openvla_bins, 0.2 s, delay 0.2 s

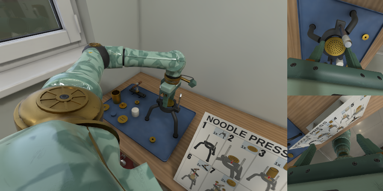R 358 96 241, 0 76 64, 50 56 -66, 110. L 120 28 649, 0 76 65, -61 51 -61, 54. Base. Camera 1456, 0 -76 -65

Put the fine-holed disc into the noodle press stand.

128 128 128 128 128 128 255 128 128 128 128 128 128 103 128 128 128
